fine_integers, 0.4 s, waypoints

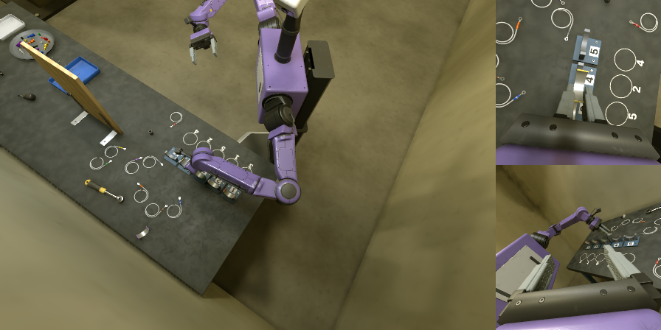R 374 -88 310, -13 99 -11, 91 7 -42, 94. L 441 345 104, 37 -26 -89, -56 -83 1, 19. Base. Camera 274 757 1132, -9 -37 -93, -100 3 8
37371,-8849,30994,-13978,-10266,-7507,9400,44118,34523,10369,27980,-8511,6650,1942,0,0,0

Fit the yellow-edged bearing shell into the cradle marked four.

37406,-8909,30976,-13975,-10262,-7508,9400,44162,34650,10120,28017,-8504,6641,1146,-1,0,-3
